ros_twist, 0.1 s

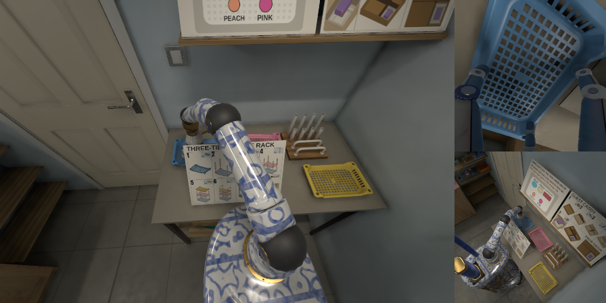R 594 218 44, -2 0 -100, -100 9 1, 142, tips 0 -81 147, 71 41 147, -71 41 147. Base. Camera 13 140 787, 59 -9 -80, -15 -99 0

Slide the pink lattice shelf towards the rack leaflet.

twist: {linear: {x: 0.000, y: 0.002, z: 0.053}, angular: {x: 0.00, y: 0.00, z: 0.00}}
gripper: {position: 0.142}
thumb: {thumb_x: 0.000, thumb_y: 0.000, thumb_z: 0.000}
index: {index_x: 0.000, index_y: 0.000, index_z: 0.000}
middle: {middle_x: 0.000, middle_y: 0.000, middle_z: 0.000}
cmd_vel: {linear: {x: 0.000, y: 0.000}, angular: {z: 0.00}}
